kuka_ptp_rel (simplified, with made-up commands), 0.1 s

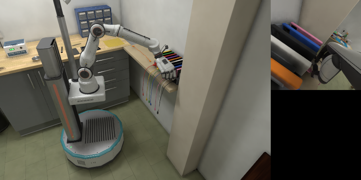R joints 7 17 97 -58 54 74, 698 -176 927, 15 1 -99, 39 -92 5, 1, tips 24 50 154, 26 81 157, 9 64 89, -15 61 80, -31 59 72. Torso joints 392. Base. Camera 241 -1273 1728, 13 78 -61, 98 -18 -1

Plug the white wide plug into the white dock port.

PTP_REL {A1 0.33, A2 -0.30, A3 0.37, A4 0.67, A5 -1.15, A6 -1.05}
GRIP(0.5)
